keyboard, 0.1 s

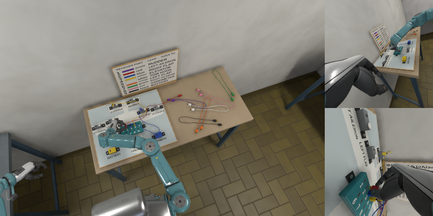R -275 1285 479, 63 74 23, -33 -1 94, 4, tips 17 34 125, 16 61 125, 7 45 64. L -657 1115 164, 30 95 6, -35 17 -92, 15, tips 15 -26 124, 15 -68 125, 6 -43 74. Base. Camera 1356, -2 90 43, 100 2 0

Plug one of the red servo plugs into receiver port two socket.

R> f3 k1 q1 l1 x4 L> x1
